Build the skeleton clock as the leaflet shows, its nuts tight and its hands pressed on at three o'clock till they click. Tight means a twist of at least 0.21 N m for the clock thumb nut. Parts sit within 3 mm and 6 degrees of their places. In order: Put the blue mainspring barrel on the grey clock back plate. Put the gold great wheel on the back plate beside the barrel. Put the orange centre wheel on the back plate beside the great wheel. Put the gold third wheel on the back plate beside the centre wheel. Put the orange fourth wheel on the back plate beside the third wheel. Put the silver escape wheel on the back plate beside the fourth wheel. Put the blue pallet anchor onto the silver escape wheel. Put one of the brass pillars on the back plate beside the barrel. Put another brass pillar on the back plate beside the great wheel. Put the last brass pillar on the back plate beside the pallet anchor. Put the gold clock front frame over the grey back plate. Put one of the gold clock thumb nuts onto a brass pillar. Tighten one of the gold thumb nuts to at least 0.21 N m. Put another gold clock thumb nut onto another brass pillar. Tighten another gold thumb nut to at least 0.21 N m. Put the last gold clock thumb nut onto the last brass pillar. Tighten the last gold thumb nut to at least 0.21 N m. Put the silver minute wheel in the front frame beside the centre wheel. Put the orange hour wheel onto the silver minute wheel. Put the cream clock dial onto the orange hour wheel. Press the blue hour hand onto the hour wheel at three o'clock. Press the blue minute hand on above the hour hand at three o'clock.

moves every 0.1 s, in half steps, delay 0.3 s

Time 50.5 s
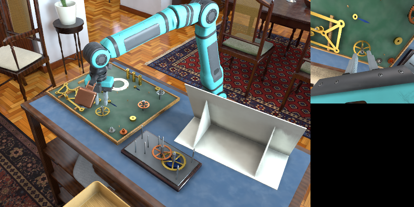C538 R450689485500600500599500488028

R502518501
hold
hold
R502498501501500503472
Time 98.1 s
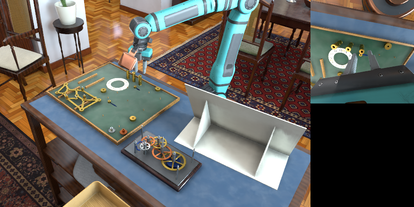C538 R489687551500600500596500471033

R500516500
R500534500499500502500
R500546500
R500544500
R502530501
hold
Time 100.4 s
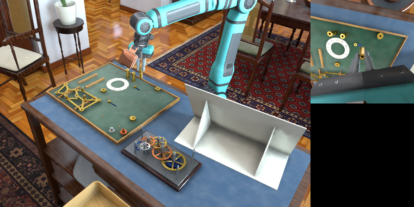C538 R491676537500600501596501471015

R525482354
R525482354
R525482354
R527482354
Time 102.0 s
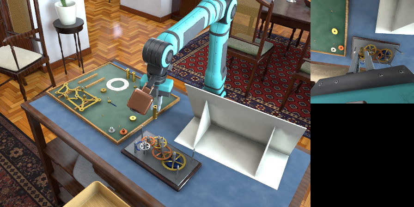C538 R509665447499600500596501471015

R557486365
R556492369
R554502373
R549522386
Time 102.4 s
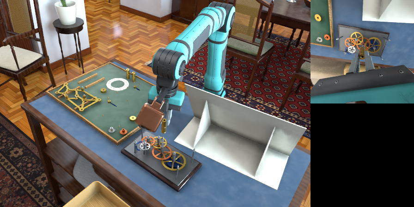C538 R518663423499600500596501470015

R542538400
R529548432
R516548461
R507532486
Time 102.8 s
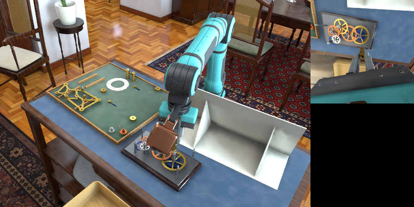C538 R525664406499600500596501471015

R503518499
hold
hold
hold
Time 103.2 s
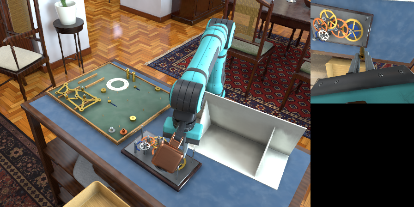C538 R528671399500600500596500470015

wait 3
R499496504
hold
hold
R498496506
R498500506
R498504506
R499508504
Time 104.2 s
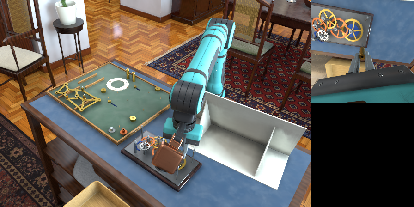C538 R528672399500600500596500471015

R499510504
R499512504
R499512504
R499514504
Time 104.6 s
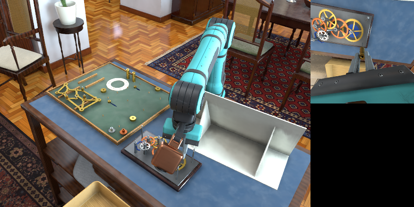C538 R528673399500600500596500471015

R499518504
R499514504
R499512504
R499512504
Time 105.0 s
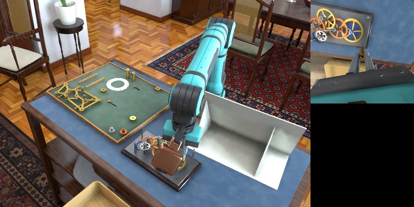C538 R528675399500600499596500471015

R499512504
R499514504
R499512504
R499512504
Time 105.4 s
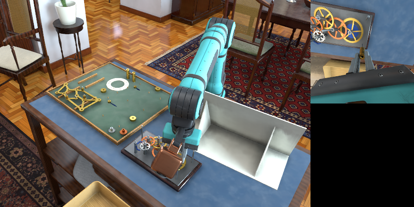C538 R528678399500600500596500471015

R499512504
R499514504
R499514504
R499514504
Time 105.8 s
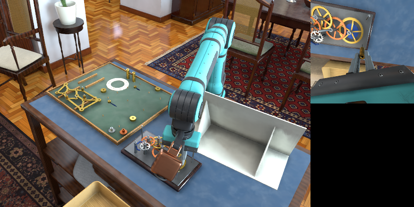C538 R528680399500600500596500471015

R499512504
R499512504
R499512504
R499514504
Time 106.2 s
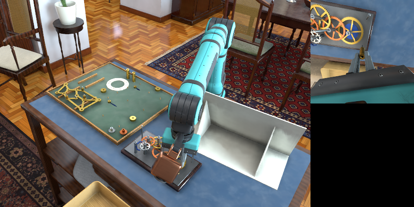C538 R528683399500600500596500471015

R499514504
R499514504
R499512504
R499512504
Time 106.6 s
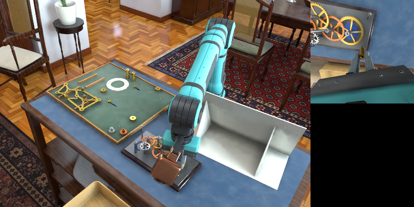C538 R528685399500600500596500471015

R499512504
R499512504
R499512504
R499512504
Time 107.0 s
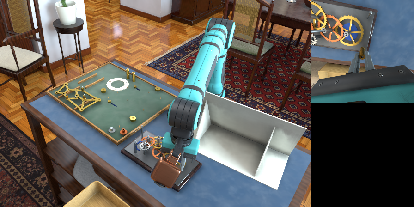C538 R528688399500600500596500471015

R499510504
R499508504
R499504504
R499502504
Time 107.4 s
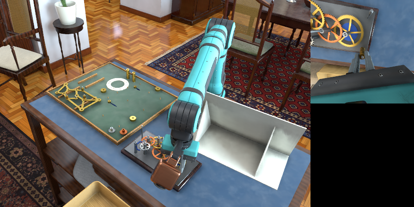C538 R528690399500600500596500471015

hold
hold
hold
hold
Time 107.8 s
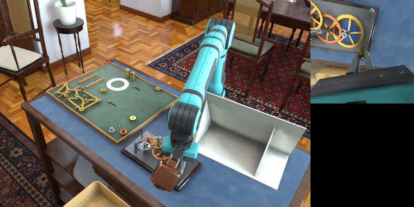C538 R528691399500600500596500471015

R499498504500500500514
R499498504500500500509
hold
hold
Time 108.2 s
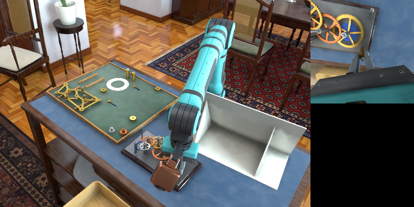C538 R528692399500600500596500471028

R501488503
R501468504
R498442506
R495414513499502497500
R485404529499506497504
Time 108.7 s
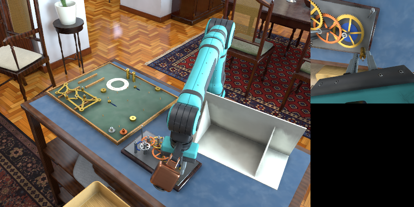C538 R528692399500600500596500471024

R471410558499512497500
R454432587500518500500
R440458612500524500500
R433480627500528500500
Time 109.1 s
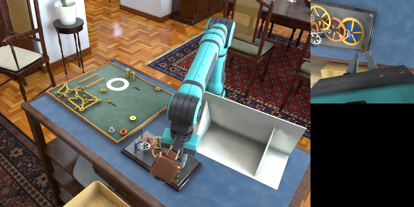C538 R527681400500600500595500470026

R429496634500530500500
R430502636502530501500
R431506639502528501505
R433506639502528501503
